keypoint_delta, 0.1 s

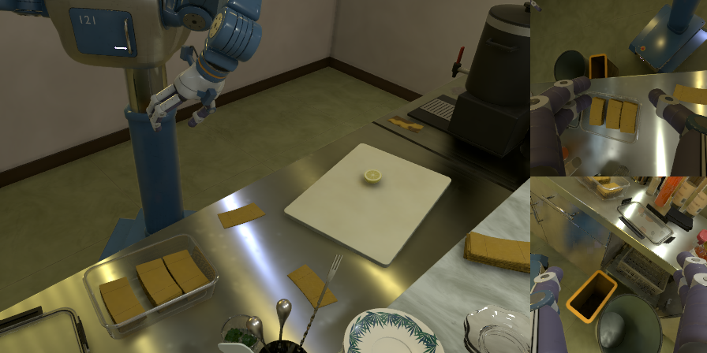R -750 650 735, 78 52 -36, -20 -33 -92, 126, tips 0 -75 146, 12 74 147, -12 74 147. L -160 466 797, -51 83 20, 75 32 58, 67, tips 0 44 146, 12 -40 147, -12 -40 147. Camera 816, 2 60 80, 100 -4 0

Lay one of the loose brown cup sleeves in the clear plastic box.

R500500500 L504531500529496511530514556t500489499i500511499m500511499
